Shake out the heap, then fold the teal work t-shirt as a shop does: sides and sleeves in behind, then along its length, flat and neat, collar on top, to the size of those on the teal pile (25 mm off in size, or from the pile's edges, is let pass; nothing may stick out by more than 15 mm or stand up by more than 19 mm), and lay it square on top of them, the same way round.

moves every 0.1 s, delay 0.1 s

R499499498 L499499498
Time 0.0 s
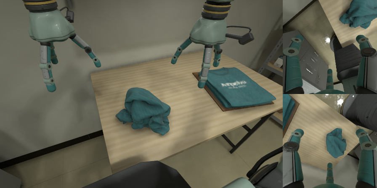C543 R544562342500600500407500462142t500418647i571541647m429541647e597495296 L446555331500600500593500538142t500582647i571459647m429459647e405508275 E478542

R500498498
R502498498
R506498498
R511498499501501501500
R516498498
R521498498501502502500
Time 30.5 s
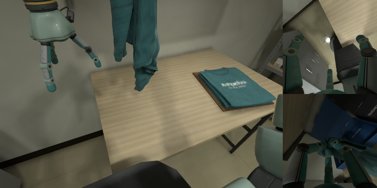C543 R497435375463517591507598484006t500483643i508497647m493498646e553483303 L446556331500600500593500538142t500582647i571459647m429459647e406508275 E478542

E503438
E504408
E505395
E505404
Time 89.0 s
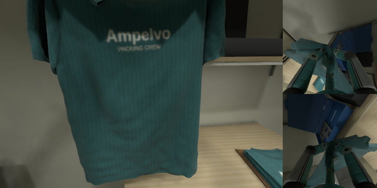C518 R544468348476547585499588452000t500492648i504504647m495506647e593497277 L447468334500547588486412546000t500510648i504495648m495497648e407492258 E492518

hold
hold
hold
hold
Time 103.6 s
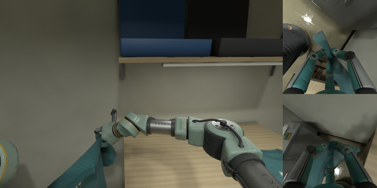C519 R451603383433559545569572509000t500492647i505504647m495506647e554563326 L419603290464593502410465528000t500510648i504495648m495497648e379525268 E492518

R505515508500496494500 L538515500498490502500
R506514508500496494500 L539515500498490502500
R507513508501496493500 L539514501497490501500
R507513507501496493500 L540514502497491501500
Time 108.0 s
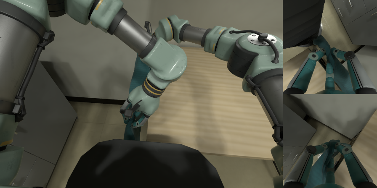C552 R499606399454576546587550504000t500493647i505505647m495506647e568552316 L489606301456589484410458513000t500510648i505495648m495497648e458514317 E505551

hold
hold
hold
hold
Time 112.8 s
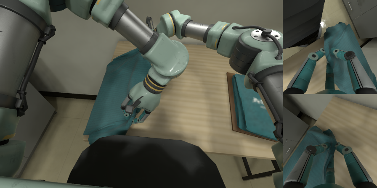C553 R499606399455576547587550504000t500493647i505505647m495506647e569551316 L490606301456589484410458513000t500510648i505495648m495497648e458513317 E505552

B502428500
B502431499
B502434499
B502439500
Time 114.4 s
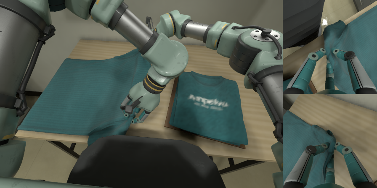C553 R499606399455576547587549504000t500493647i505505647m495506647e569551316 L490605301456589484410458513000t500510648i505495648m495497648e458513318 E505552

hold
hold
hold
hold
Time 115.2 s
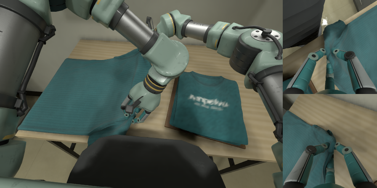C553 R500606399455576547587550504000t500493647i505505647m495506647e569551316 L490606301456589484410458513000t500510648i505495648m495497648e458513317 E505552

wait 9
R500493503502501499500 L501493504
R500488508504501498500 L502488509501500499500
R501483513505502497500 L504484514502500499500
R503482515506502496500 L504483516503500499500
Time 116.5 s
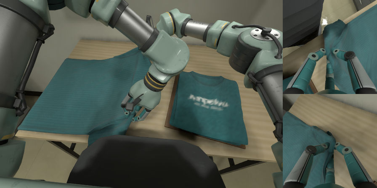C553 R500603402456575549588548504000t500493647i505505647m495506647e567550316 L490603304457589485410458513000t500510648i505495648m495497648e458512317 E505552

R504484514506502496500 L505484515503500499500
R506485513507503496500 L505485514503500498500
R506488509507503496500 L506488510
R506492506507503497500 L507492507502500498500
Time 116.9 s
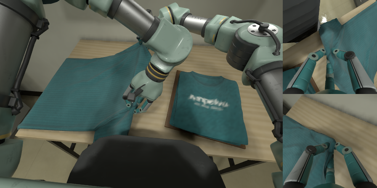C553 R501599406461574555590544505000t500493647i505505647m495506647e565548316 L492599308458590487409459512000t500510648i505495648m495497648e457509316 E505552

R507497501 L507497503
R509502498502500500500 L508503499501500500500
R511508495499499501500 L510509496500500501500
R513514493 L512514493
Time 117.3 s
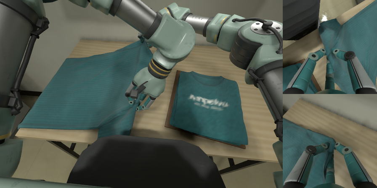C553 R504599407462572558590543506000t500493647i505505647m495506647e567547316 L495599309459590488409460511000t500510648i505495648m495497648e459510316 E505552

R514519491497499502500 L514519492
R514523490497499502500 L515523490499500501500
R516525490497499502500 L515526489
R515527489497498502500 L515527489
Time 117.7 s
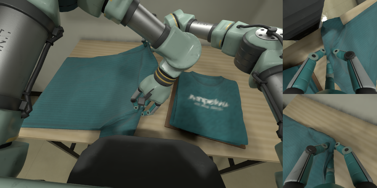C553 R508606405460573555589545505000t500493647i505505647m495506647e572551315 L499606307457590487410459512000t500510648i505495648m495497648e465515317 E505552

R515526489498498502500 L515527490499500500500
R515525490498499502500 L514526490
R514524490498499502500 L513524491499500500500
R513522491497499502500 L513523492e515528505
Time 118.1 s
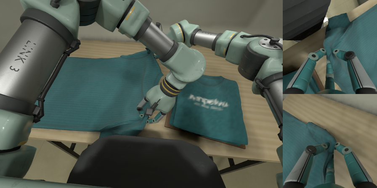C553 R513614402458574553588547505000t500493647i505505647m495506647e577557314 L503614304457589486410458512000t500510648i505495648m495497648e471522318 E505552

R512521491497499501500 L512521492e510532507
R512519493497499501500 L512520493499500500500e510532506
R510519493 L510519493e510527504
R510517493498499501500 L510518494e511524502
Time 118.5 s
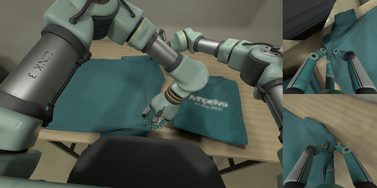C553 R516621400456575550587548505000t500493647i505505647m495506647e580561312 L507621302457589486410458513000t500510648i505496648m495497648e475530319 E505552

R509517493498500501500 L509517494e509523502
R509516493497500501500 L509517494499500500500e508524502
R508515494 L509516494e505526503
R507514494498499500500 L508514495e506525502
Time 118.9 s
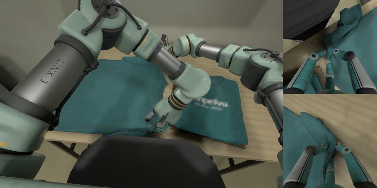C553 R519627399455575548587549504000t500493647i505505647m495506647e581565311 L510627301456589485410458513000t500510648i505496648m495497648e477537320 E505552

R505510495 L505510496e503519502
Le502512501
hold
hold
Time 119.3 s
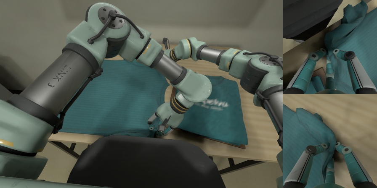C553 R521629398454576547587550504000t500493647i505505647m495506647e582567311 L512629300456589485410458513000t500510648i505496648m495497648e478541320 E505552

hold
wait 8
R500498498t500528479i467478466m532479467 Lt500469478i466522464m534520465
Rt500510491i486489485m513489486 L500498499t500488490i485510485m515509485
R501497498t500489498i509503497m490503497 L500497499t500509498i509496497m490495497
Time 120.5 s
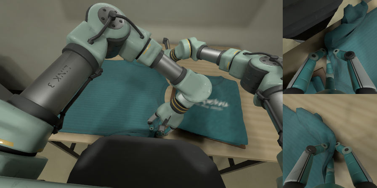C553 R521629398455576547587549504000t500492646i505505647m495505647e582566311 L512629300456589485410458513000t500510647i505495648m495496647e478541320 E505552

R501497498t500483500i517508500m483507500 Lt500515499i517492499m483491499
R502496498t500481502i520510502m480509502 L501497499t500517501i520490501m480490501
Rt500489501i513507502m488506502 L500497499t500510501i513493502m487493502
R501496498t500498501i504502501m496502501 L500497499t500502501i504498501m496497501
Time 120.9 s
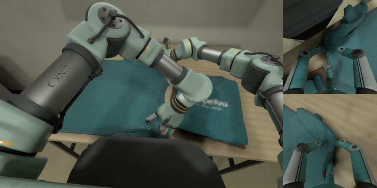C553 R522629398455576547587550504033t500474647i521512646m480512646e583566311 L512629300456589485410458513033t500526646i521488646m479488646e478541320 E505552

R501497498t500501500m499501501 L500497499
R501497498t500502500 L500497499m501500500
R501497498 L500497499
R501497498 L500497499
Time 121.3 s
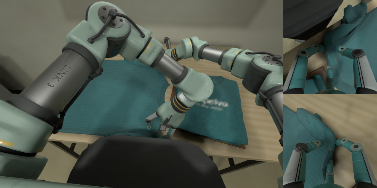C553 R522629397455576547587549504035t500475647i522513647m478513647e584566310 L512628300456589485410458513036t500526647i522487647m478487647e479540320 E505552

R502496498 L501496499
R505492498 L502492498
R509487497 L504486498
R512482497 L505481497
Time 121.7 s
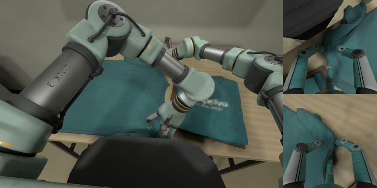C553 R523628397455576547587549504035t500475647i522513647m478513647e584566310 L513627300456589485410458513036t500526647i522487647m478487646e479539319 E505552

R513478497 L505477497
R513476497499502499500 L503475497500500499500
R512474496498503498500 L500473498501501498500
R511472494497505496500 L498472500502502496500
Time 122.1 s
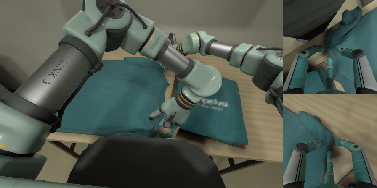C553 R528621397456576547587549503035t500475647i522513647m478513647e588561309 L514620299457589485410459513036t500526647i522487647m478487646e479533318 E505552

R511471492497506495500 L496471501502503495500
R509470490496507495500 L496471501502503495500
R509469488496507495500 L494471502502503495500
R508470487496507495500 L493471503502503495500
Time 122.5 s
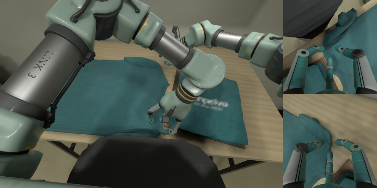C553 R532612395462580547589545495035t500475647i522513647m478513647e591552308 L514611300461591488408463515036t500526647i522487647m478487646e475526318 E505552

R507470485497506495500 L492471504502503495500
R504471484497506495500 L490472505502503495500
R502472484497505496500 L489474505502502495500
R501473484497505496500 L488476505502502495500
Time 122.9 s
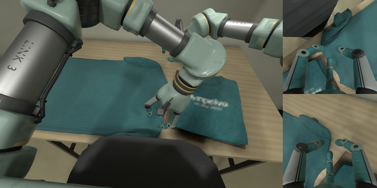C552 R534604390469583546591540488035t500475647i522513647m478513647e593543307 L512603302466594491407468518036t500526647i522487647m478487646e468519318 E505552

R500476486497505496500 L488479506502502496500
R500482489 L491485504
hold
hold
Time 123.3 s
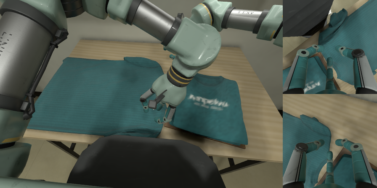C552 R534598387474585545591537483035t500475647i522513647m478513647e594537306 L509598303469595493406471519036t500526647i522487647m478487646e463516318 E505552

hold
hold
L499498499
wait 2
R498498499
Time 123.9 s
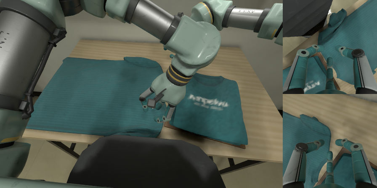C552 R534598387474585545591537483035t500475647i522513647m478513647e594537306 L509598303469595493406471519036t500526647i522487647m478487646e463515317 E505552

R497498499
hold
hold
hold
hold
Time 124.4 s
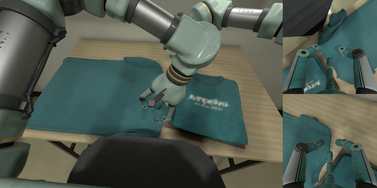C552 R534598387474585545591537483035t500475647i522513647m478513647e593537306 L509598303469595493406471519036t500526647i522487647m478487646e463515317 E505552

B499502500
B495510500
B490521500
L496498498500500499500 B485532500
B480541500
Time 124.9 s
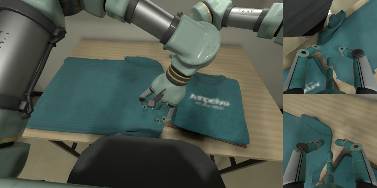C553 R533598387474585545591537483035t500475647i522513647m478513647e589536305 L508598303469595493406470519036t500526647i522487647m478487646e458515316 E505552

B476550500
B473557500
B471562500
B469564500
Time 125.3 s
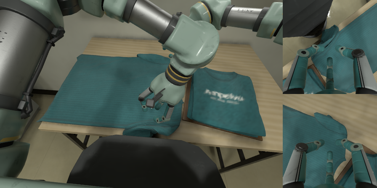C553 R533598387474585545591537483035t500475647i522513647m478513647e589536305 L508598303469595493406471519036t500526647i522487647m478487646e459515316 E505552

R500499499 B469564500
B470561500
B473557500
B476551500
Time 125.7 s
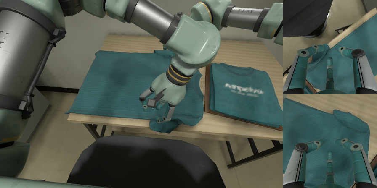C552 R534598387474585545592536483035t500475647i522513647m478513647e594537306 L509598303470595493406471519036t500526647i522487647m478487646e463515318 E505552

L501500500 B479544501
B483534501
B489524500
B495512500
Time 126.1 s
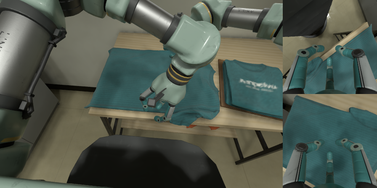C552 R535598387475586545592536483035t500475647i522513647m478513647e594537306 L510598304470595493406472519036t500526647i522487647m478487646e463516318 E505552

hold
hold
hold
hold
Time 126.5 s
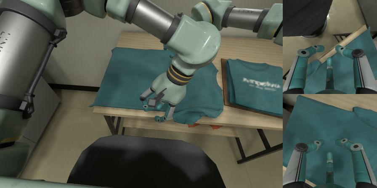C553 R534598387474585545591537483035t500475647i522513647m478513647e593537306 L509598304469595493406471519036t500526647i522487647m478487646e463516318 E505552

hold
hold
hold
hold
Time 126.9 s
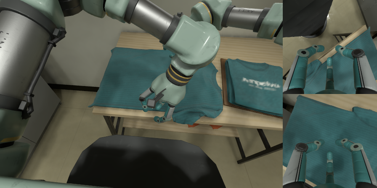C552 R534598387474585545591537483035t500475647i522513647m478513647e593537306 L509598303470595493406471519036t500526647i522487647m478487646e463515318 E505552

hold
hold
hold
hold
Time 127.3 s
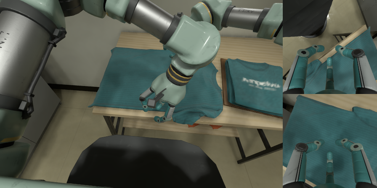C552 R534598387474585545591537483035t500475647i522513647m478513647e593537306 L509598303469595493406471519036t500526647i522487647m478487646e463515318 E505552

hold
L500499500501499499500
L501500501501498498500
L502501503502497497500
L503503504502497495500
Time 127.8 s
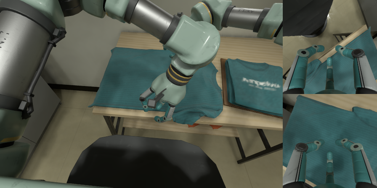C552 R534598387474585545591537483035t500475647i522513647m478513647e593537306 L509598304470595493406472518036t500526647i522487647m478487646e463515318 E505552

L505504506503495494500e494504503
L507505507504494492500e492503503
L509505510505493490500e491501502
L511505511506492488500
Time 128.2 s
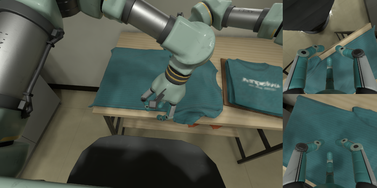C553 R534598387474585545591537483035t500475647i522513647m478513647e593537306 L512600306478597495403479511036t500526647i522487647m478487646e460516318 E505552

L513505513506491486500
L515505515506490485500e486505504
L518504516506490483500e485505504
L520503518506490481500e484505504
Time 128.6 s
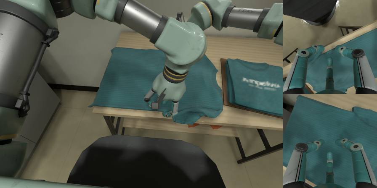C553 R534598387474585545591537483035t500475647i522513647m478513647e593537306 L517602311493600500400493500036t500526647i522487647m478487646e457517319 E505552

L522500518507491479500e482506505
L524498519506491477500e480507505
L525494519506492476500e479508505
L527491519505493474500e478509505
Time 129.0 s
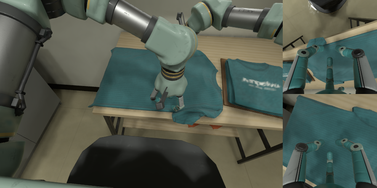C552 R534598387474585545591537483035t500475647i522513647m478513647e593537306 L524602316512599506401513492035t500526647i522487647m478487646e453518320 E505552

L529487519505495472500e477508504
L530482517505497471500e476509504
L530477515505499470500e476510504
L529472512505501469500e475512504
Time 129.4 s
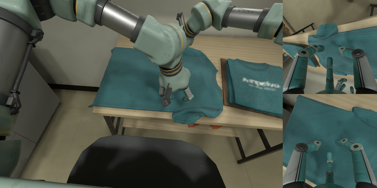C553 R534598387474585545591537483035t500475647i522513647m478513647e593537306 L534599322539591512409540488035t500526647i522487647m478487646e447519321 E505552

L527468508504504469500e474511503
L525465503503506468500e473513503
L521462497503509468500e473513502
L517459491502511469500e471514502
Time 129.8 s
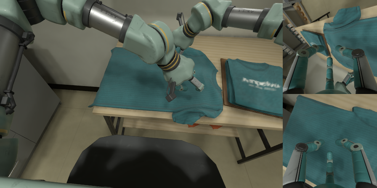C553 R534598387474585545591537483035t500475647i522513647m478513647e593537306 L545587325570570513430571494035t500526647i522487647m478487646e437522322 E505552

L512457485502514470500e472513501
L506457478501517471500e472513500
L500458472501519472500e471513499
L492461465501522474500
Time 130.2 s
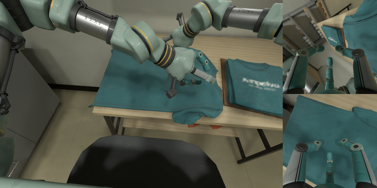C553 R534598387474585545591537483035t500475647i522513647m478513647e594537306 L548574320589545501455589504035t500526647i522487647m478487646e429526322 E505552

L486464461502524477500
L480468457505527480500e474510496
L475472456508528482500
L471479456512529484500
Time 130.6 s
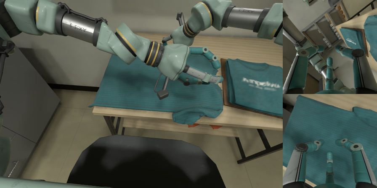C553 R534598387474585545591537483035t500475647i522513647m478513647e594537306 L544563308595524479479596516035t500526647i522487647m478487646e421529321 E505552

L467485457516529486500e477514496
L465491462520528488500e479514496
L463498466523528489500e479514496
L461506470525527492500e481514496
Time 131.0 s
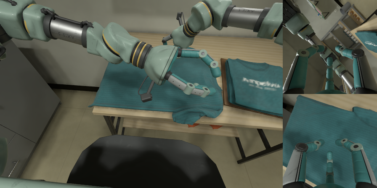C553 R534598387474585545591537483035t500475647i522513647m478513647e594537306 L533559295587518455500593537035t500526647i522487647m478487646e413533320 E505552

L460513474527526494500e482514496
L458520479527525497500e481513495
L457526485528523499500e484514495
L457531491528522502500e484513495
